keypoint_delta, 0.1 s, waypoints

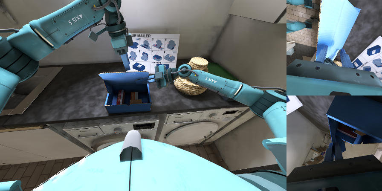R 8 336 426, -89 41 20, 11 61 -78, 6. L -71 218 392, 15 99 0, -13 2 99, 41. Base. Head -5 47. Camera 480, 0 73 68, 100 0 0

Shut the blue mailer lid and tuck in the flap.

R500500501501505495500499502 L509503493500500496499500505 B500500500 E496500
